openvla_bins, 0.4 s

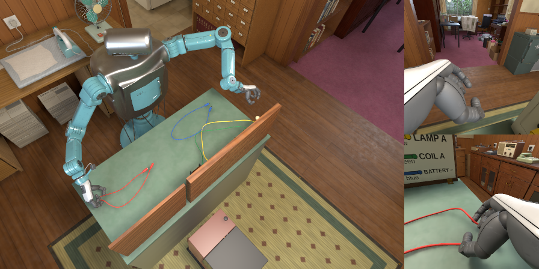R -497 327 1269, 58 44 69, -4 86 -51, 15, tips 17 26 107, 17 68 108, 6 44 75. L 316 -192 1455, 48 79 39, -68 61 -39, 14, tips 17 -26 107, 17 -68 108, 6 -43 75. Base. Camera 1294, 4 -51 -86

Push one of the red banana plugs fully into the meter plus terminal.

149 94 106 129 111 92 41 128 128 128 128 128 128 128 128 128 128 128 128 128 128 128 39 128 128 128 128 128 128 128 128 128 128 128 128
